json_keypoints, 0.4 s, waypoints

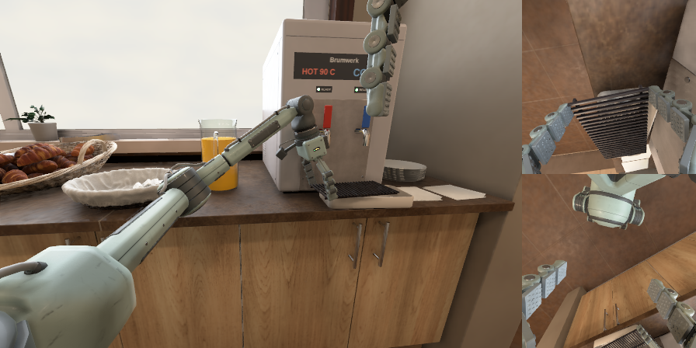R 332 31 256, 0 0 -100, 0 100 0, 116. L 685 277 52, 26 -21 -94, 65 76 1, 109. Camera 140 59 254, 75 61 -26, 63 -77 0
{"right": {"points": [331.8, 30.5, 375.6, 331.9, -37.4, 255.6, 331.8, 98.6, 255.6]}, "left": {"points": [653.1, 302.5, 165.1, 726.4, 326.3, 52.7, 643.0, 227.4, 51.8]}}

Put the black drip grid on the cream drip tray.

{"right": {"points": [331.8, 30.5, 375.6, 331.8, -37.4, 255.6, 331.6, 98.6, 255.7]}, "left": {"points": [654.9, 301.8, 157.8, 730.1, 327.2, 45.0, 642.4, 223.3, 45.1]}}
